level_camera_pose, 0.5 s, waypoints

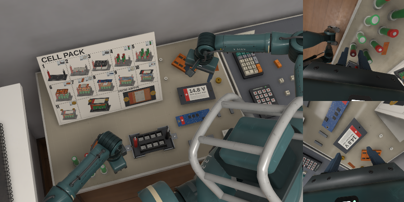R 200 1226 714, 0 100 0, -93 0 38, 78. L -108 1283 379, 1 100 -1, -51 1 86, 30. Base. Camera 2144, 1 90 44, 100 -2 0
R550807428500600500407500538078 L473821345501600499449501586030 B500500500

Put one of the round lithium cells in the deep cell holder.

R550807428500600500407500537078 L473821345501600499449501586012 B499500500
